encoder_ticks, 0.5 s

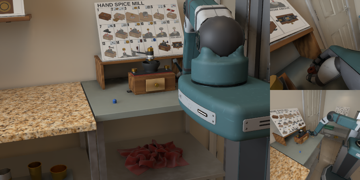R joints 106 73 78 -44 73, -115 -747 862, 36 -85 -40, -91 -41 5, 18, tips 16 28 124, 21 60 125, 4 62 125. Torso joints 672. Base. Camera 468 748 1273, -23 -93 -28, -97 25 -5
3253,2880,2932,1546,2880,18,16,28,124,21,60,125,4,62,125,672,0,0,2048

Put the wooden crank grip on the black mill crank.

3259,2795,3049,1515,2880,3,16,37,122,21,53,123,4,59,124,672,0,0,2048
